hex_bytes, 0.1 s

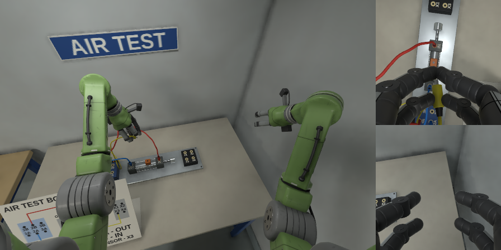R 310 476 467, -11 78 61, 99 5 11, 39, tips 18 -28 147, 18 27 146, -18 28 147, -18 -28 147. L -222 538 442, 23 97 7, 32 0 -95, 0, tips 18 3 145, 18 -7 146, -18 -11 146, -18 11 145. Base. Camera 862, 0 74 68, 100 0 0

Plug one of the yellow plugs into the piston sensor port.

7FC8007F8800800800AF58008008008008008008008008008008008007FF8077FC800800800FFC800800800800800800800800800800800800800800800
